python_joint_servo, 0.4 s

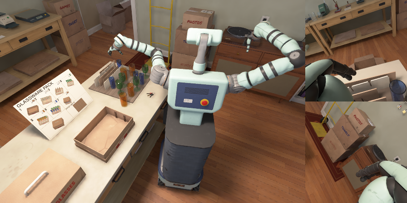R joints 40 134 -6 115 140 -71 49, 430 -348 1154, 0 0 -100, 100 0 0, 81, tips 13 -10 103, 18 89 104, 3 90 105. L joints 93 24 85 100 -29 -102 31, 439 636 1025, 40 -8 -91, 1 -100 9, 81, tips 13 10 103, 18 -89 104, 3 -90 105. Torso joints 180. Base. Camera -794 130 1768, 69 11 -71, 15 -99 -1
right.servo_j([0.696, 2.330, -0.113, 2.002, 2.444, -1.245, 0.850])
right.gripper.move(0.081)
right.move_thumb(0.013, -0.010, 0.103)
right.move_index(0.018, 0.089, 0.104)
right.move_middle(0.003, 0.090, 0.105)
left.servo_j([1.622, 0.422, 1.485, 1.753, -0.505, -1.782, 0.548])
left.gripper.move(0.081)
left.move_thumb(0.013, 0.010, 0.103)
left.move_index(0.018, -0.089, 0.104)
left.move_middle(0.003, -0.090, 0.105)
torso.move(0.180)
base.move(0.000, 0.000, 0.000)

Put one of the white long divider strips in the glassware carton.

right.servo_j([0.700, 2.332, -0.113, 2.000, 2.448, -1.248, 0.849])
left.servo_j([1.726, 0.435, 1.613, 1.683, -0.808, -1.505, 0.112])
torso.move(0.179)
